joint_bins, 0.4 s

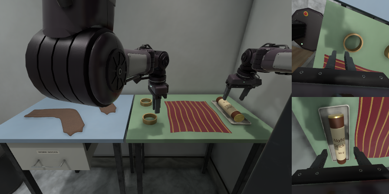R joints -9 -2 4 96 2 -73 -6, 454 -247 97, 24 0 -97, 2 100 0, 72. L joints -16 6 -12 103 -29 -86 -33, 343 143 91, 0 1 -100, 96 27 0, 22. Torso joints 916. Base. Camera -156 167 379, 91 4 -42, 4 -100 -1

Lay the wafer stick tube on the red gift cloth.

128 128 128 128 128 128 128 167 147 143 68 108 132 140 136 50 128 128 128 128
